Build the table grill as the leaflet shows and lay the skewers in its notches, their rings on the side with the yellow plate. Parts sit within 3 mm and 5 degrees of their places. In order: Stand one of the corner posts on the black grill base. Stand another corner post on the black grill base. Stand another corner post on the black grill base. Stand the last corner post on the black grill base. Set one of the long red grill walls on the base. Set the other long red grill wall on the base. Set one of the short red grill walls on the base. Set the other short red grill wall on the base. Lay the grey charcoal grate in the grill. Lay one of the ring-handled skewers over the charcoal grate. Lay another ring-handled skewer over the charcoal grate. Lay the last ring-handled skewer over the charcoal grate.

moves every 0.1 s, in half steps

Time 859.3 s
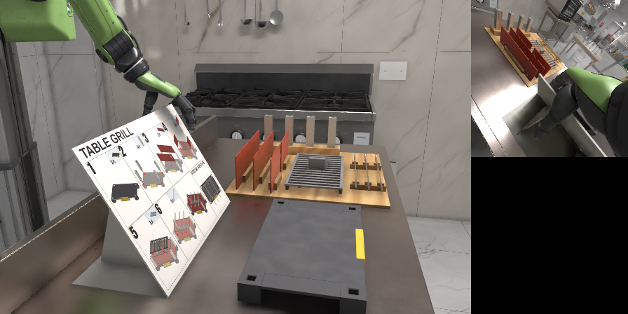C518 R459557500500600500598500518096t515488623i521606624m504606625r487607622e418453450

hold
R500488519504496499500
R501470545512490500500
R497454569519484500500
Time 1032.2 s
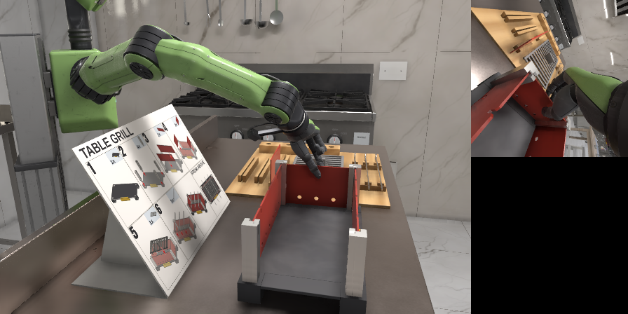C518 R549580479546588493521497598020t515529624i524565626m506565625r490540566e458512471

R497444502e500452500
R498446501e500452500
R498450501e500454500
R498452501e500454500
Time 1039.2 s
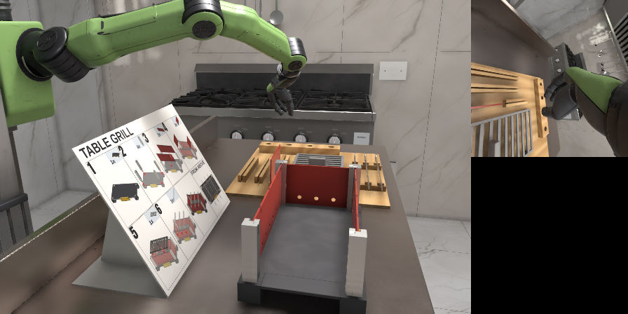C518 R540561562537588528444497583020t515529624i524565626m506565625r490540566e484492491

hold
hold
hold
R489520464501474497500t500501500i499498500
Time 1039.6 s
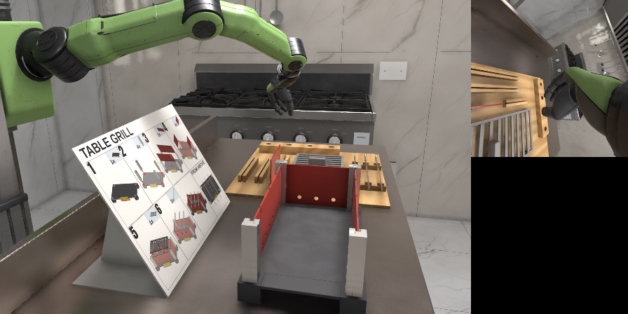C518 R540561562537588528444497583020t515529624i524565626m506565625r490540566e484492491

R478538426501448494500t500506499i499496499m500498500
R471552400506434494500t500502500i500498500
R466556393507432493500t500504499i500497499
R462556394507432493500t500499500i501500500m500501500
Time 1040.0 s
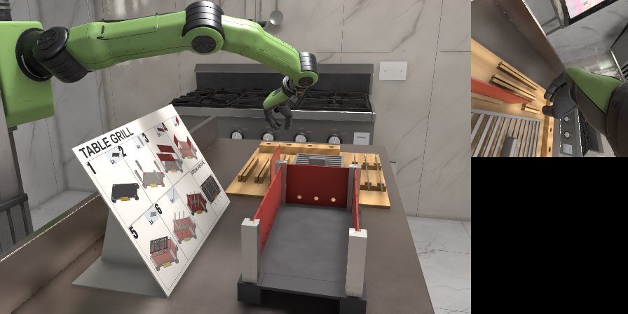C518 R535571545526585545415498553015t515532624i524562625m506563625r490540566e485501485

R463548403506440494500i500501500m500499500
R475530435504460495500i500501500
R489512472
R496502493
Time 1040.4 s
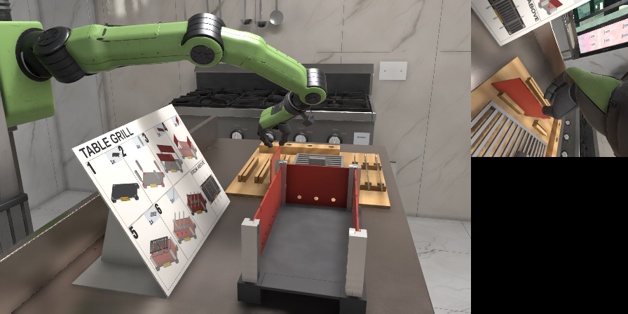C518 R530577531515583554403500526015t515532624i524562625m506562625r490540566e486506484

R497500499498498501500
hold
hold
R500502500
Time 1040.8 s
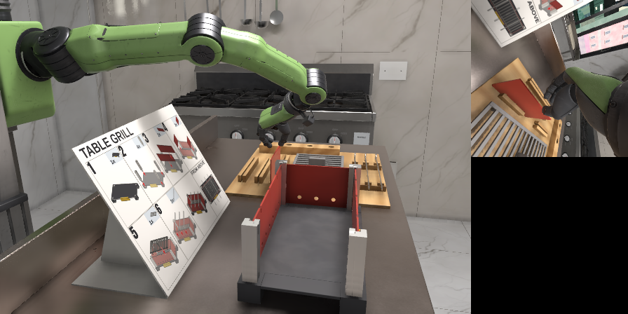C518 R529577531514583554403500525015t515532624i524562625m506562625r490540566e486506484

R500510500e500510500
R498526501e500526500
R500542500e500540500
R501548502e500546500
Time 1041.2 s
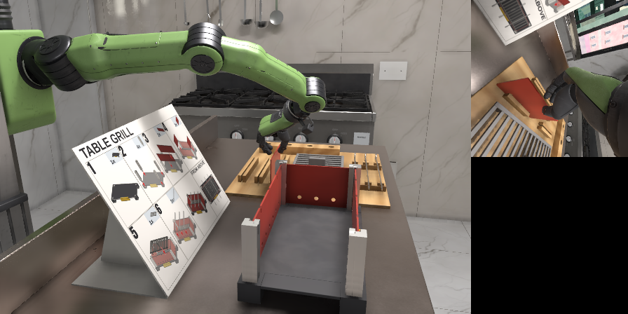C518 R529583531514583554403500525015t515532624i524562625m506562625r490540566e486511484

R501546502e500546500
R501534502e500538500
R500518500
hold
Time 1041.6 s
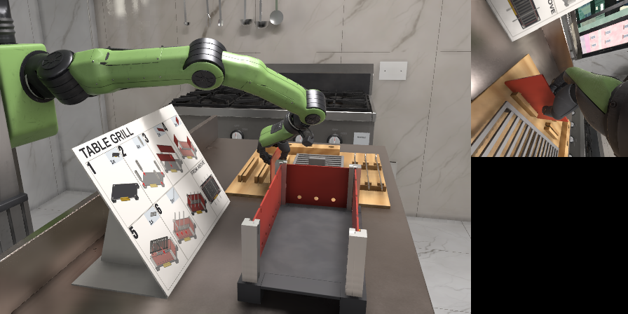C518 R529590531514583554403500525015t515532624i524562625m506562625r490540566e486519484

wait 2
R500500500
Rt500501500i500499500m500498500
Rt500504500i500496500m500496500
Rm500496500
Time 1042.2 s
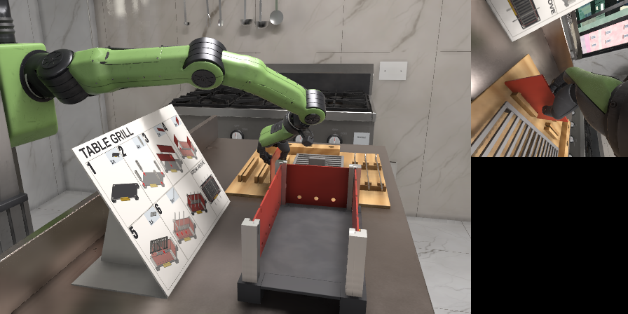C518 R529590531514583554403500525012t515533624i524561625m506560625r490540566e486519484

Rt500504500i500496500m500495500
Rt500503500i500496500m500496500
Rt500503500i500496500m500495500
Rt500503500i500496500m500495500
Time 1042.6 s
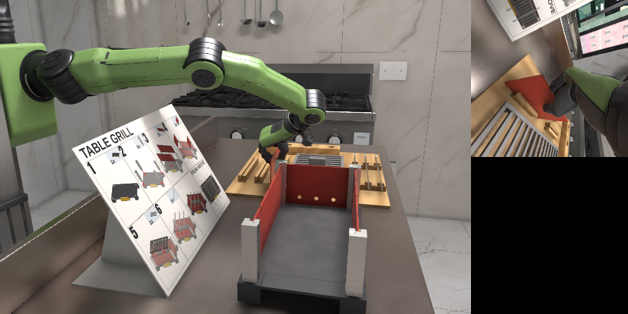C518 R529590531514583554403500525003t515537624i524556625m506555625r490540566e486519484

Rt500504500i500495500
Rt500502499i500500499m500499499
Rt501510496i499497498m500496497r500500499
Rt502518493i498494497m499493496r500500497
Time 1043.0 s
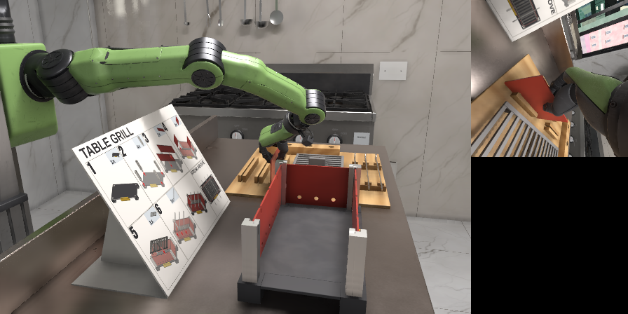C518 R529590531514583554403500525000t515538624i524553625m506553625r490540566e486519484

Rt502520492i498491497m499490495
Rr500500497
Rr500500497
hold
Rr500500497
hold
